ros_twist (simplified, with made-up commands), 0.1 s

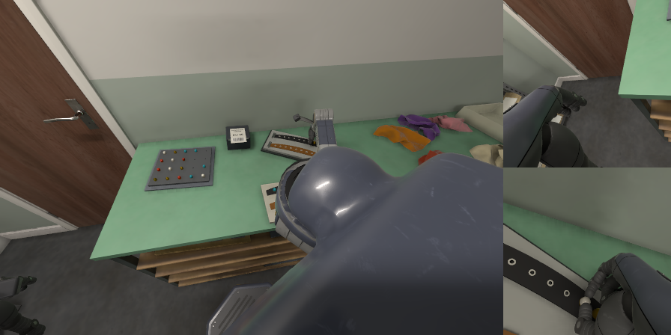R 296 -787 30, -1 1 -100, 32 -95 -1, 2, tips 17 34 106, 19 57 108, 6 45 63, -10 43 56, -22 42 51. L 441 219 150, 0 0 -100, -100 0 0, 96, tips 15 12 123, 21 -106 124, 4 -106 125, -13 -107 122, -28 -104 102. Base. Head -50 48. Camera 83 -61 598, 43 -51 -75, -76 -65 0

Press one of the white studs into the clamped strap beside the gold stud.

right_twist: {linear: {x: 0.000, y: 0.000, z: -0.020}, angular: {x: 0.00, y: 0.00, z: 0.00}}
right_gripper: {position: 0.000}
right_thumb: {thumb_x: 0.011, thumb_y: 0.060, thumb_z: -0.039}
right_index: {index_x: 0.011, index_y: -0.050, index_z: -0.040}
right_middle: {middle_x: 0.000, middle_y: 0.000, middle_z: 0.000}
right_ring: {ring_x: 0.000, ring_y: 0.000, ring_z: 0.000}
right_little: {little_x: 0.000, little_y: 0.000, little_z: 0.000}
left_twist: {linear: {x: 0.000, y: 0.000, z: 0.000}, angular: {x: 0.00, y: 0.00, z: 0.00}}
left_gripper: {position: 0.096}
left_thumb: {thumb_x: 0.000, thumb_y: 0.000, thumb_z: 0.000}
left_index: {index_x: 0.000, index_y: 0.000, index_z: 0.000}
left_middle: {middle_x: 0.000, middle_y: 0.000, middle_z: 0.000}
left_ring: {ring_x: 0.000, ring_y: 0.000, ring_z: 0.000}
left_little: {little_x: 0.000, little_y: 0.000, little_z: 0.000}
cmd_vel: {linear: {x: 0.000, y: 0.000}, angular: {z: 0.00}}
head: {pan: 0.00, tilt: 0.00}
